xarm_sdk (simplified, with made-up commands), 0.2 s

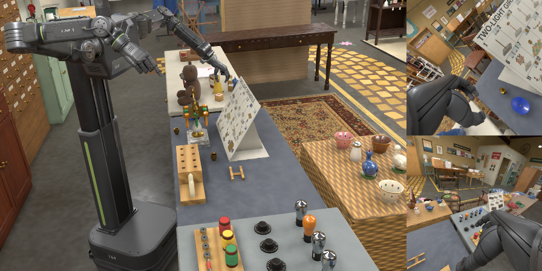R 501 -359 567, 21 44 -87, 90 -44 0, 53, tips 12 -5 104, 12 84 105, 5 37 62, -8 34 55, -18 33 50. L 361 546 205, 0 -1 -100, -98 -19 0, 31, tips 13 -19 104, 20 -62 105, 6 -62 105, -8 -34 55, -18 -33 50. Base. Camera 1197 -1408 961, -40 79 -46, 91 42 -7
right.set_servo_cartesian([501.3, -358.5, 567.3, 179.9, -29.0, 64.1])
right.set_gripper_position(554)
right.move_thumb(12.3, -4.8, 104.2)
right.move_index(12.3, 83.8, 105.1)
right.move_middle(5.2, 36.8, 62.0)
right.move_ring(-8.2, 34.0, 55.3)
right.move_little(-17.7, 32.6, 49.9)
left.set_servo_cartesian([360.9, 545.8, 205.0, -180.0, -0.4, -78.8])
left.set_gripper_position(325)
left.move_thumb(12.8, -18.5, 103.9)
left.move_index(19.7, -62.1, 105.2)
left.move_middle(5.5, -61.7, 104.8)
left.move_ring(-8.3, -34.0, 55.0)
left.move_little(-18.0, -32.8, 49.7)
base.move(0.0, 0.0, 0.0)

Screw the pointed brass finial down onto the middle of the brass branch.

right.set_servo_cartesian([501.7, -358.6, 567.0, 179.9, -29.1, 64.1])
right.set_gripper_position(556)
right.move_thumb(12.1, -5.3, 104.2)
right.move_index(11.7, 83.0, 105.0)
right.move_middle(5.2, 36.9, 61.2)
right.move_little(-18.0, 33.1, 49.4)
left.set_servo_cartesian([405.7, 528.6, 154.1, -179.9, 0.3, -83.8])
left.set_gripper_position(335)
left.move_thumb(12.8, -14.5, 103.9)
left.move_index(19.7, -63.1, 105.1)
left.move_middle(5.5, -63.7, 104.8)
left.move_ring(-8.3, -34.0, 56.0)
left.move_little(-18.0, -32.8, 50.7)
